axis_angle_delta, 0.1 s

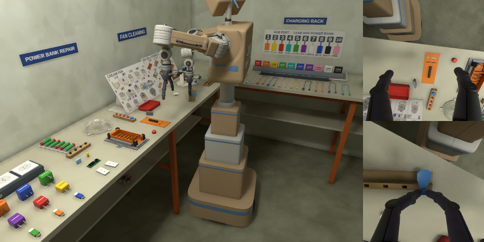R 297 -94 907, 0 0 -100, -23 97 1, 7, tips 0 -12 146, 0 12 147. L 315 279 1049, 1 0 -100, 0 100 0, 126, tips 0 75 146, 0 -74 147. Base. Camera -251 1601 1587, 31 -84 -46, -94 -33 -4

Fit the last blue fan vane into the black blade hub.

right position: 0.0 0.0 0.9; rotation: -0.76 0.63 0.14 0.1; gripper: 0.0; thumb: 0.0 0.6 -0.3; index: 0.0 -1.1 -0.4
left position: 0.0 0.0 0.0; rotation: 0.94 -0.33 0.05 0.1
base: 0.0 0.0 0.0
